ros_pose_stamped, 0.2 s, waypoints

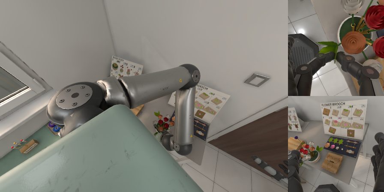R 474 -238 442, 55 71 -44, 68 -69 -25, 126, tips 0 -75 145, 23 74 147, 0 74 147, -23 74 147. L 323 136 143, 23 34 -91, 97 -18 18, 0, tips 0 8 144, 23 -77 145, 0 -7 146, -23 -86 142. Base. Head 49 52. Camera 103 54 866, 40 47 -79, 76 -65 0
right_pose: {position: {x: 0.4743, y: -0.2375, z: 0.4418}, orientation: {x: -0.807, y: -0.263, z: -0.438, w: 0.295}}
right_gripper: {position: 0.1261}
right_thumb: {thumb_x: 0.0000, thumb_y: -0.0753, thumb_z: 0.1451}
right_index: {index_x: 0.0230, index_y: 0.0736, index_z: 0.1467}
right_middle: {middle_x: 0.0000, middle_y: 0.0736, middle_z: 0.1467}
right_ring: {ring_x: -0.0230, ring_y: 0.0736, ring_z: 0.1467}
left_pose: {position: {x: 0.3235, y: 0.1362, z: 0.1431}, orientation: {x: -0.742, y: -0.637, z: -0.202, w: 0.055}}
left_gripper: {position: 0.0000}
left_thumb: {thumb_x: 0.0000, thumb_y: 0.0082, thumb_z: 0.1445}
left_index: {index_x: 0.0230, index_y: -0.0774, index_z: 0.1455}
left_middle: {middle_x: 0.0000, middle_y: -0.0075, middle_z: 0.1462}
left_ring: {ring_x: -0.0230, ring_y: -0.0859, ring_z: 0.1420}
base: {forward: 0.0000, left: 0.0000, turn_left: 0.000}
head: {pan: 0.857, tilt: 0.908}

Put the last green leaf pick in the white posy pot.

right_pose: {position: {x: 0.4743, y: -0.2376, z: 0.4418}, orientation: {x: -0.807, y: -0.263, z: -0.439, w: 0.294}}
left_pose: {position: {x: 0.3237, y: 0.1364, z: 0.1426}, orientation: {x: -0.742, y: -0.636, z: -0.202, w: 0.055}}
left_thumb: {thumb_x: 0.0000, thumb_y: 0.0091, thumb_z: 0.1444}
left_middle: {middle_x: 0.0000, middle_y: -0.0082, middle_z: 0.1461}
left_ring: {ring_x: -0.0230, ring_y: -0.0878, ring_z: 0.1409}
base: {forward: 0.0000, left: 0.0001, turn_left: 0.000}
head: {pan: 0.855, tilt: 0.906}
